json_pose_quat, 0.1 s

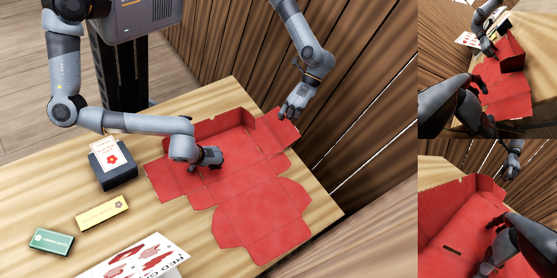R 529 3 13, 3 5 -100, 24 97 6, 73, tips 17 -17 118, 28 99 125, 6 44 75, -13 40 67. L 545 340 94, 18 -4 -98, -28 95 -9, 28, tips 18 -16 108, 27 -77 109, 6 -43 75, -13 -40 66. Base. Camera 891 -428 1055, -36 40 -84, 56 81 14
{"right": {"position": [0.529, 0.003, 0.013], "rotation": [0.010, 0.120, 0.992, 0.028], "gripper": 0.073, "thumb": [0.017, -0.017, 0.118], "index": [0.028, 0.099, 0.125], "middle": [0.006, 0.044, 0.075], "ring": [-0.013, 0.040, 0.067]}, "left": {"position": [0.545, 0.340, 0.094], "rotation": [0.087, -0.147, 0.985, -0.031], "gripper": 0.028, "thumb": [0.018, -0.016, 0.108], "index": [0.027, -0.077, 0.109], "middle": [0.006, -0.043, 0.075], "ring": [-0.013, -0.040, 0.066]}, "base": [0.000, 0.000, 0.000]}

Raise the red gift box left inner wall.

{"right": {"position": [0.525, -0.002, -0.009], "rotation": [0.003, 0.117, 0.993, 0.009], "gripper": 0.058, "thumb": [0.017, -0.017, 0.119], "index": [0.028, 0.090, 0.127], "ring": [-0.013, 0.040, 0.068]}, "left": {"position": [0.552, 0.353, 0.067], "rotation": [0.097, -0.198, 0.974, -0.042], "thumb": [0.018, -0.015, 0.107], "index": [0.026, -0.078, 0.109]}}
